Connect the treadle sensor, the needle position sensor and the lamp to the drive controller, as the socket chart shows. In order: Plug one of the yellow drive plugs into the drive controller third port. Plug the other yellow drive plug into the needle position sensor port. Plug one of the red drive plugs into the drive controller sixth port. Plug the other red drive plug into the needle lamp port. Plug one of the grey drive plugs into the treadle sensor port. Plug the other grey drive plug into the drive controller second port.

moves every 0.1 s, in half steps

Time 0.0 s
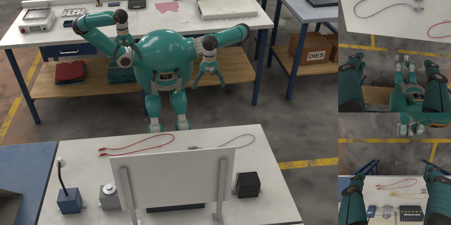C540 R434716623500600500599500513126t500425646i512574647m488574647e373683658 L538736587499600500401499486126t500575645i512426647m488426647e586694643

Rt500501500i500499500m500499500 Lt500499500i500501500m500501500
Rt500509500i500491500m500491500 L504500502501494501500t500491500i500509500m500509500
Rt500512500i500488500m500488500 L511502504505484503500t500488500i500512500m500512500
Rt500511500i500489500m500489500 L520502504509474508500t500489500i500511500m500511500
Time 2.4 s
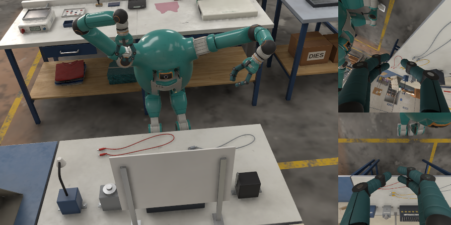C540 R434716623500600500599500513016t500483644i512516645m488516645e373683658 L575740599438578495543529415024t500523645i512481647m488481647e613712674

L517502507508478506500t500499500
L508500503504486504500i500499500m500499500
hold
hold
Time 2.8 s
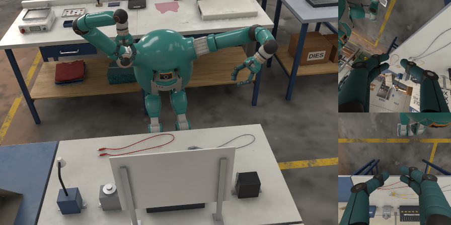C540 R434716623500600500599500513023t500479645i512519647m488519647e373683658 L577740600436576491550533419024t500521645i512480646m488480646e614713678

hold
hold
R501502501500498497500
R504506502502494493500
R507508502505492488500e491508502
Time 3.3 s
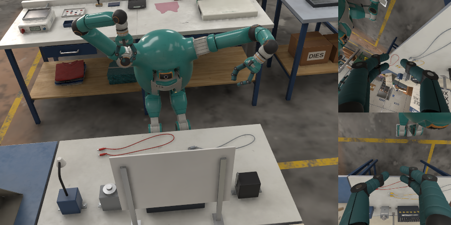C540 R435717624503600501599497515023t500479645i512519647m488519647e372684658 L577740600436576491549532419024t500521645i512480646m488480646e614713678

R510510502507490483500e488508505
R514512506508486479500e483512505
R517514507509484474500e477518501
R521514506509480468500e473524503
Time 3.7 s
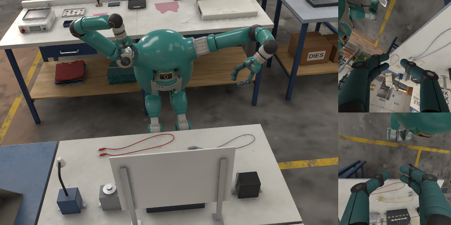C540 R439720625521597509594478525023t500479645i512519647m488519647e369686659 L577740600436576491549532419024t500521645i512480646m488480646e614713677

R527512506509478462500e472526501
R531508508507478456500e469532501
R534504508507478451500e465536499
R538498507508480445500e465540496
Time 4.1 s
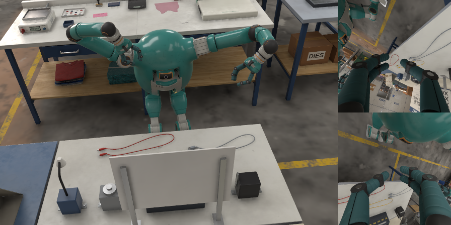C540 R447721627550584520575446538023t500479645i512519647m488519647e362693659 L577740600436576491549532419024t500521645i512480646m488480646e614713677

R541492504504482441500e463544495
R543486500502484436500e465552491
R543478494501488432500e467556487
R541474485500492431500e468560483
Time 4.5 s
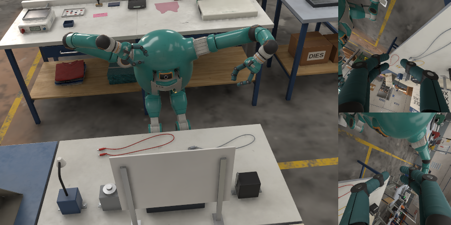C540 R457717627581551528537418543023t500479645i512519647m488519647e355703657 L577740600436576491549532419024t500521645i512480646m488480646e614714677

R538470480500500431500e472562477
R534470469501506432500e473568473
R532470458504514435500e481568466
R529470439511524440500e487568464
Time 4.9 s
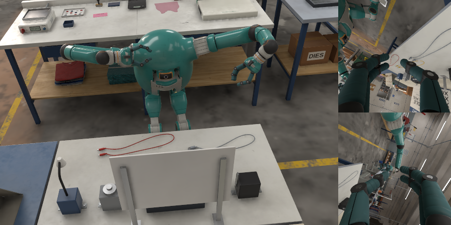C540 R465709619597505522496409540023t500479645i512519647m488519647e350717652 L577740600436576491549532419024t500521645i512480646m488480646e614713678

R525468419516534449500e494564460
R518470396525542459500e500554460
R506480377534548469500e505544463
R500496367542550478500e511534464
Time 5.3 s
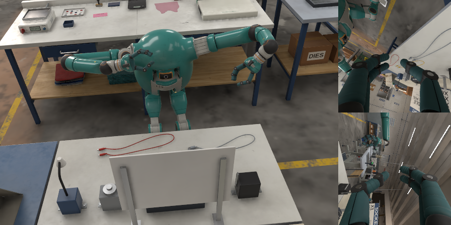C540 R468703595596476488480405525023t500479645i512519647m488519647e349729643 L577740600436576491549532419024t500521645i512480646m488480646e614713678

R495518365548548487500e511534464
R496544375551542497500e515530463
R501566390553538506500e519524461
R508582410554532516500e522522456
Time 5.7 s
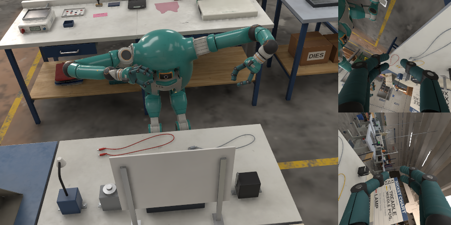C540 R468715568587489453484402493023t500479645i512519647m488519647e353735634 L577740600436576492549532419024t500521645i512480646m488480646e614713677

R511586431552526523500e522514459
R513586454549518528500e526500461
R512582474545514532500
R509574492542512535500
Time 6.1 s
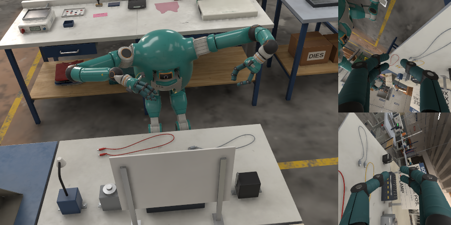C540 R471735560579526445502409460023t500479645i512519647m488519647e359736626 L577740600436576491549532419024t500521645i512480646m488480646e614713677

R505568506540508539500e529478466
R502562517537504542500e530472471 Le499496499
R497556530534500542500e530474473
R491550538534496542500e530474473 Le500502500
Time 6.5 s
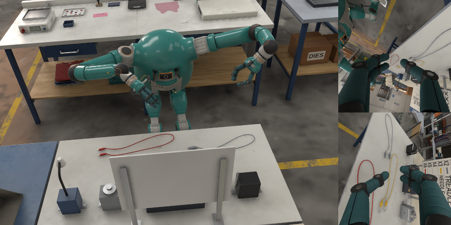C540 R471749565564562456527427437023t500479645i512519647m488519647e365732619 L577740600436576491549532419024t500521645i512480646m488480646e614713678

R486540544531494542500e531466478 L500500500
R481536548527494543500e531472478
R477524550525492540500e529470482
R474518549523490538500e526472485
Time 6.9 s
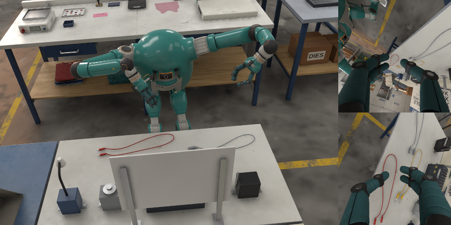C540 R466756576543586474549453427023t500479645i512519647m488519647e371725615 L577740600436576491549532419024t500521645i512480646m488480646e614713678

R472510546522490537500e528470486
R470504545521490535500e523470490
R471500542518492532500e520472493
R472496538515492529500e520476493
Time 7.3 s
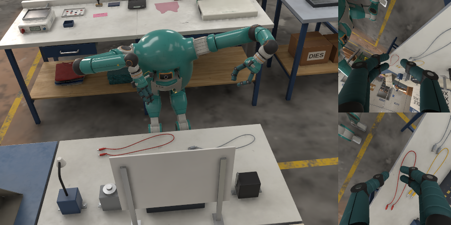C540 R459757586521597489563478426023t500479645i512519647m488519647e376719613 L577740600436576491549532419024t500521645i512480646m488480646e614713678

R473492532513492526500e519478494
R476492527511492525500e517478495
R480492523509494519500
R482492519508496515500
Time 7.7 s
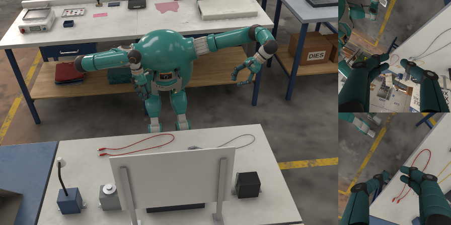C540 R453755592505600497569494428023t500479645i512519647m488519647e379714612 L577740600436576491549532419024t500521645i512480646m488480646e614713678

R485492513506496513500
R491494508505496509500
R497498505
hold
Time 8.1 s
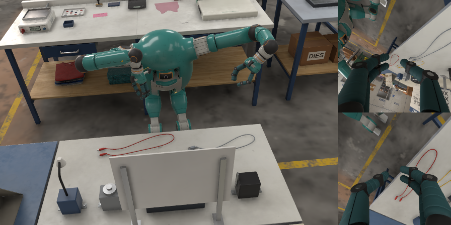C540 R451754594500600500571500430023t500479645i512519647m488519647e380713612 L577740600436576491549532419024t500521645i512480646m488480646e614713678

hold
hold
B504501498
B512503493
B522506487
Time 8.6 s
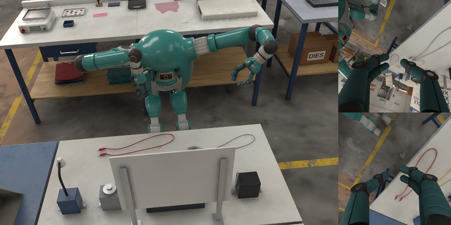C540 R451754593500600500570500429023t500479645i512519647m488519647e380713610 L577740598436576492549532419024t500521645i512480646m488480646e614713674

B533508482
B543510477
B551511472
B557513468
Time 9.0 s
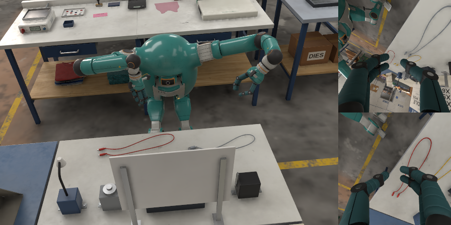C540 R450754578500600500565500424023t500479645i512519647m488519647e380713600 L576740574436576496543532416024t500521645i512480646m488480646e618713648

B561514466
R500500497 B564514465
B565514464
B564514464
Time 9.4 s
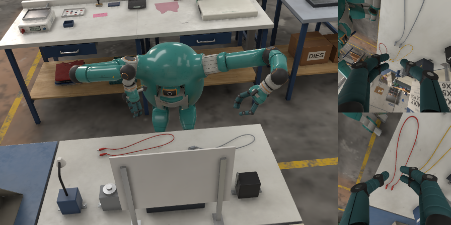C540 R445754554500600500557500418023t500479645i512519647m488519647e379713584 L570740537435576503534532412024t500521645i512480646m488480646e620713607

B560514466
B555513469
B549511473
B541509477
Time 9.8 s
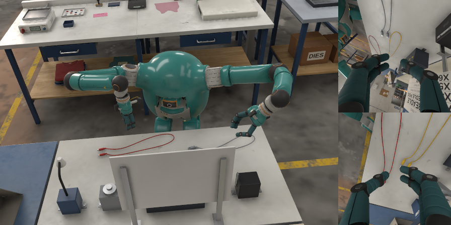C540 R439754534500600500549500413023t500479645i512519647m488519647e376713571 L562740504436576510525533409024t500521645i512480646m488480646e619713569

B532507482
B521505488
B510503494
hold
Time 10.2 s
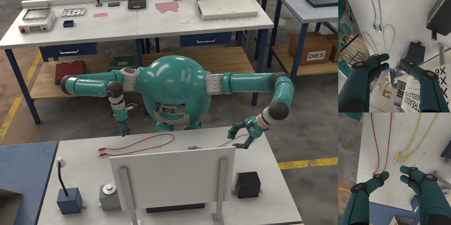C540 R436754525500600500545500411023t500479645i512519647m488519647e374713565 L557740491437576512521533408024t500521645i512480646m488480646e617713554

hold
hold
hold
hold
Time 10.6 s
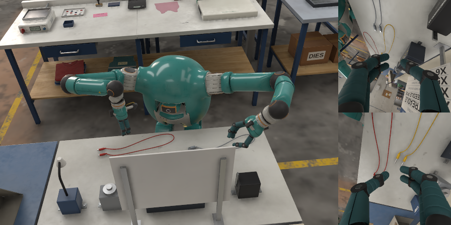C540 R436754526500600500545500411023t500479645i512519647m488519647e374713565 L557740492437576512522532408024t500521645i512480646m488480646e617713555

hold
hold
R502516493500506500500
R504538483500512500500
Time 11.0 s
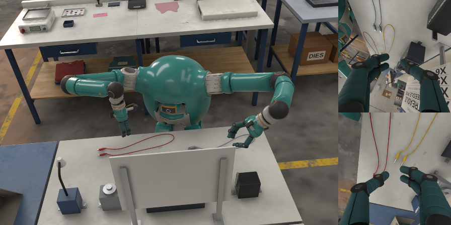C540 R436757525500600500543500409023t500479645i512519647m488519647e374714565 L557740492437576512522532408024t500521645i512480646m488480646e617713554

R506558473500518500500
R508572466500524500500
R508582464500528500500
R509586462500530500500
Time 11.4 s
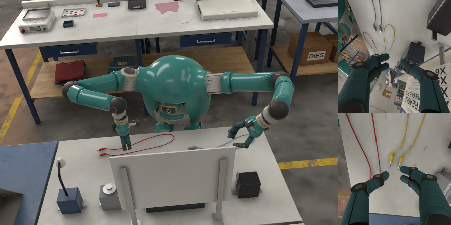C540 R438773518500600500525500403023t500479645i512519647m488519647e376720560 L557740492437576512522532408024t500521645i512480646m488480646e617713554

R508580464500528500500e511532477
R508568469500524500500e512522481
R506550479499516501500e506520486
R502532485497510500500e502518493
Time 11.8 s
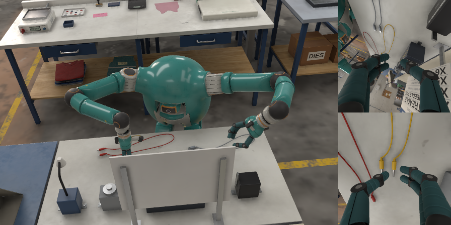C540 R439786512500600500510500400023t500479645i512519647m488519647e378727556 L557740492436576512522532408024t500521645i512480646m488480646e617713554

R502516490499506499500e503504497
R500510497e500506497
hold
hold
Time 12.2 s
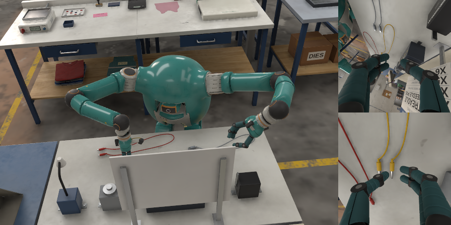C540 R440788511500600500508500400023t500479645i512519647m488519647e379728555 L557740492437576512522532408024t500521645i512480646m488480646e617713554

hold
hold
R503510503
R505522506
R507532507500502500500
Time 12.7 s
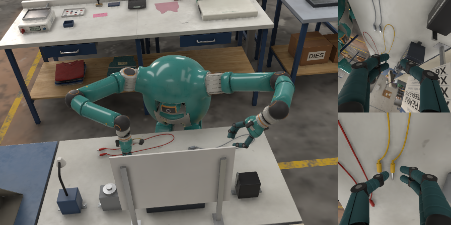C540 R440790512500600500508500400023t500479645i512519647m488519647e379729555 L557740492437576512522532408024t500521645i512480646m488480646e617713554

R505536506
R504534504
R503528503
R501520501
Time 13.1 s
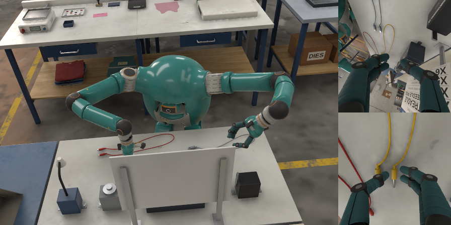C540 R441797513500600500507500400023t500479645i512519647m488519647e379732554 L557740492437576512522532408024t500521645i512480646m488480646e617713554

R500514500
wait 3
R500502500
R500504500
hold
hold
Ri500501500m500501500
hold
hold
Rt500504500i500496500m500496500
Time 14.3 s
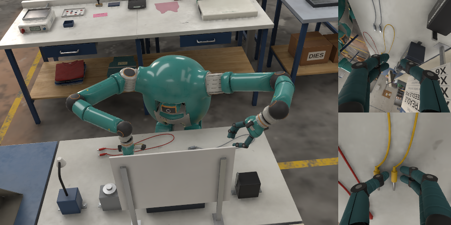C540 R441799513500600500507500400023t500479645i512520646m488519646e379733554 L557740492437576512522532408024t500521645i512480646m488480646e617713554

hold
Ri500495500
Rt500504500i500495500m500496500
Ri500495500m500496500
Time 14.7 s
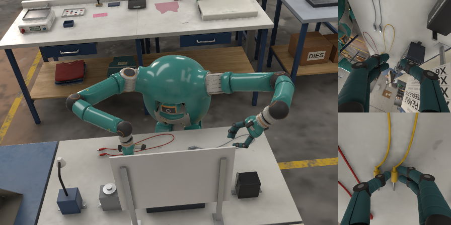C540 R441799513500600500507500400014t500484645i512514646m488515646e379733554 L557740492437576512522532408024t500521645i512480646m488480646e617713554

Rt500504500i500495500m500496500
Rt500504500i500495500m500496500
Rt500499500i500495500m500496500
Rt500501500i500499500m500499500
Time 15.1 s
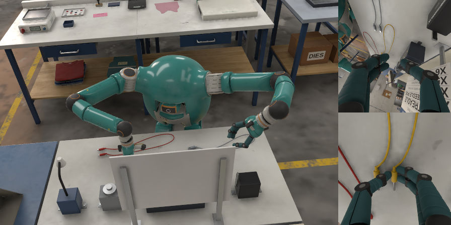C540 R441799513500600500507500400010t500485645i512511647m488512647e379733554 L557740492437576512522532408024t500521645i512480646m488480646e617713554

Rt500506498i500495498m500496498
Rt500511496i500492497m500493497
Rt500514494i500490495m500490496
Ri500490496
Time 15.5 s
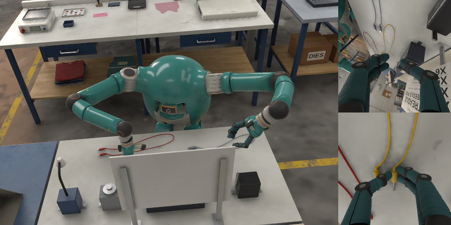C540 R441799513500600500507500400007t500487645i512510646m488511646e379733554 L557740492437576512522532408024t500521645i512480646m488480646e617713554

hold
Rt500512495
hold
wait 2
R499482501
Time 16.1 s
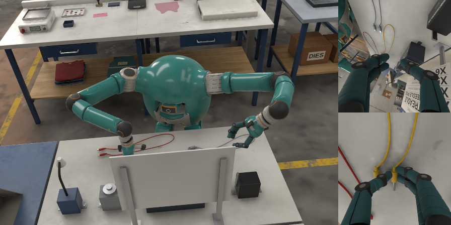C540 R441799513500600500507500400007t500487645i512510646m488511646e379733554 L557740492437576512522532408024t500521645i512480646m488480646e617713554

R501460501500498500500e501476501
R518440500499484501500t500508497i500494498m500494498e513466494
R537434499500468500500e525470480
R558450496500450500500e540480467
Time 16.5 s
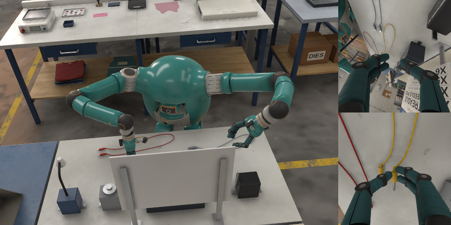C540 R445788513500600499519499402007t500487645i512510647m488512646e381727553 L557740492436576512522532408024t500521645i512480646m488480646e617713554

R572480497501438501500i500493497e551494458
R578492498500432500500
R578494498500430500500
R578498498500430500500
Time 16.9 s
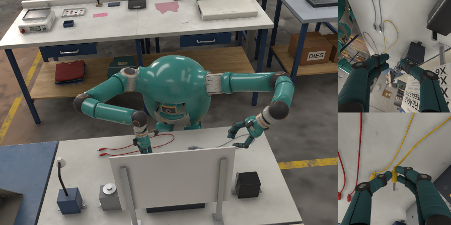C540 R459785512500600500558500419007t500486645i512510647m488512646e393727544 L557740492437576512522532408024t500521645i512480646m488480646e617713554

R578498498499432499500
R578498498499430499500e564500470
R580498496499430501500
R578500492499430501500
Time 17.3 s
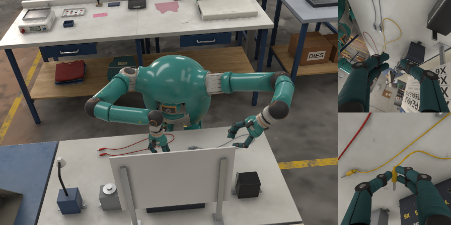C540 R476784512500600500591500460007t500486645i512510647m488512646e408728537 L557740492437576512522532408024t500521645i512480646m488480646e617713554

R577504485499434499500
R562512467499446499500
R545520452499462499500
R525520453499480499500t500509496m500493497
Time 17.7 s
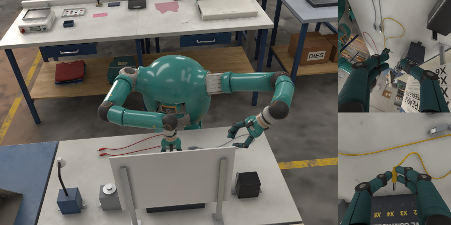C540 R492787505500600500600500506007t500486645i512510647m488512646e423731532 L557740492437576512522532408024t500521645i512480646m488480646e617713554

R509514465t500510496i500492497m500492497
R503508482t500509496i500493497m500493497
R502504493500500500500t500508497
hold
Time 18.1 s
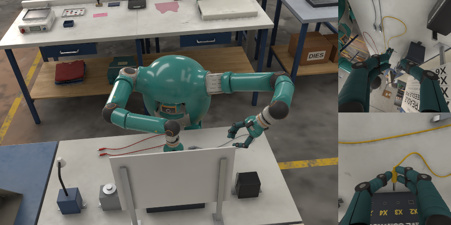C540 R494789500500600500600500509007t500487645i512510646m488511646e426733532 L557740492437576512522532408024t500521645i512480646m488480646e617713554

hold
hold
R502502485500494500500t500514494i500490496m500490496
R506506471500490500500t500519491i500485493m500485494
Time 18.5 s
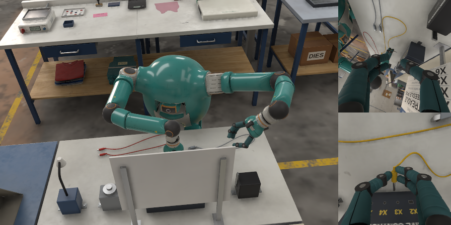C540 R494789499500600500599500511007t500487645i512510646m488511646e427733532 L557740492437576512522532408024t500521645i512480646m488480646e617713554

R509508462499488501500t500520490m500485493
R510506457497490500500
R507502462499494499500i500485493
R503500470e518494500
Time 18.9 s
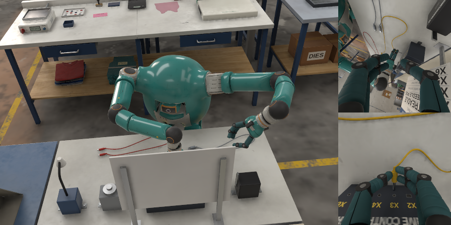C540 R496790490500600499598500518006t500488645i512510646m488511646e433734531 L557740492437576512522532408024t500521645i512480646m488480646e617713554

R503500476
R501500477
R503500479
R502500485
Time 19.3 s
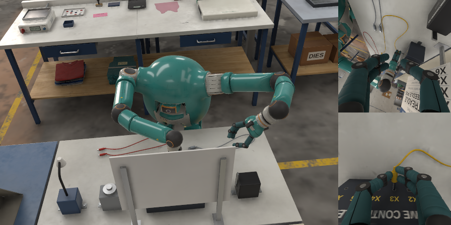C540 R496790485500600499598500518006t500488644i512510646m488511646e437734531 L557740492437576512522532408024t500521645i512480646m488480646e617713554

R501500492
R500500497
Rt500520490i500483492m500484493
Rt500523488i500481491m500481491
R500500497t500521489i500482492m500483492
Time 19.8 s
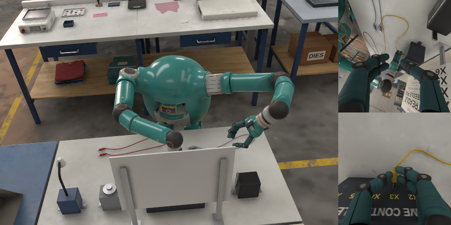C540 R496790484500600499598500518006t500488644i512510646m488511646e438734531 L557740492437576512522532408024t500521645i512480646m488480646e617713554

R501500486t500524487i500480490m500481491
R501500477t500526485i500478489m500478489
R502500472
R501502477
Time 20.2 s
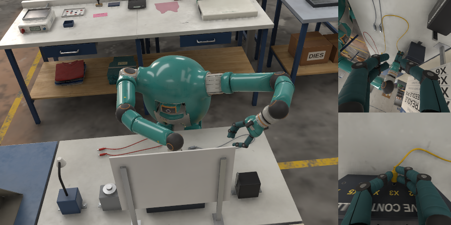C540 R497790482500600500598500518005t500488644i512510646m488511646e441734532 L557740492437576512522532408024t500521645i512480646m488480646e617713554

R500502476
R500502473
hold
hold
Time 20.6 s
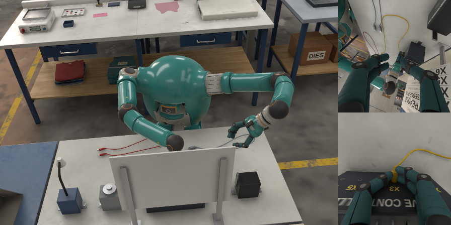C540 R497790479500600500598500518005t500488644i512510646m488511646e444734532 L557740492437576512522532408024t500521645i512480646m488480646e617713554

R501502489
R500502484
R501502483
R500502482
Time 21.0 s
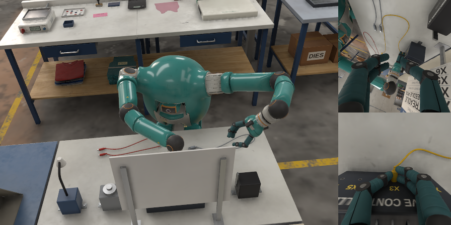C540 R497790479500600501598500518005t500488644i512510646m488511646e445734532 L557740493437576512522532408024t500521645i512480646m488480646e617713554

hold
hold
R499502490
R497502497
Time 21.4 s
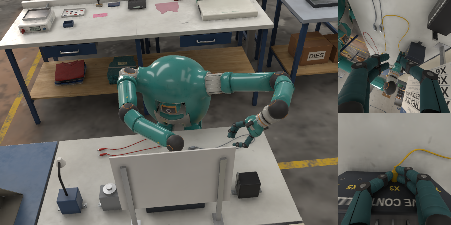C540 R497790479500600500598500518005t500488644i512510646m488511646e445734532 L557740492437576512522532408024t500521645i512480646m488480646e617713554

R499504501
R499502501
R500502503
hold
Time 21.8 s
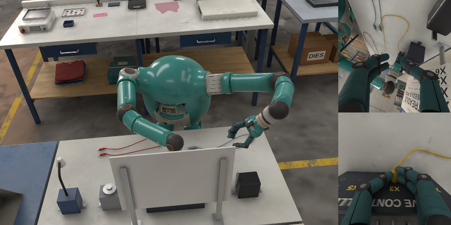C540 R497790479500600499598500518005t500488644i512510646m488511646e443734531 L557740492437576512522532408024t500521645i512480646m488480646e617713554

hold
Ri500479489m500479490
Rt500518491i500486493m500486493
Rt500503498i500499498m500499498
Rt500492501i500509500m500508500
Rt500490501i500510500m500509500
Rt500490502i500511501m500509501
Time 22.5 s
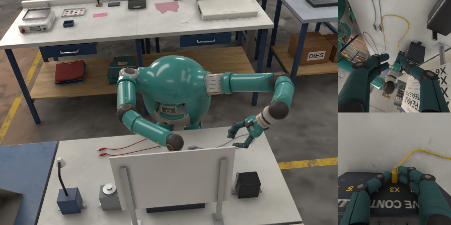C540 R497790480500600499598500518016t500483645i512515646m488517646e442734532 L557740492437576512522532408024t500521645i512480646m488480646e617713554

Rt500495501i500507501m500504501
Rt500499500i500502500
R499498501i500499500m500499500
R499482508t500501500
